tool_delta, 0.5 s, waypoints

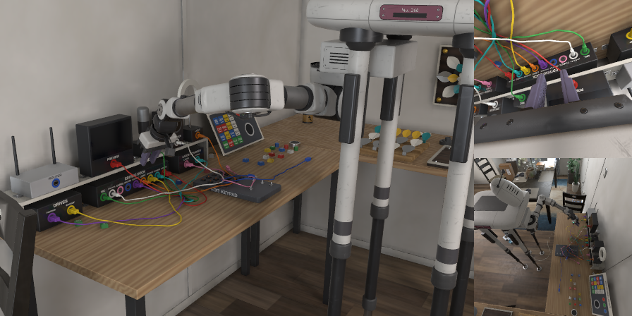R -281 500 1551, -40 82 41, -71 0 -71, 25. Base. Camera 665, 0 30 95, 100 -1 0

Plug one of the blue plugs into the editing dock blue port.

R507372490538500555505 B500500500
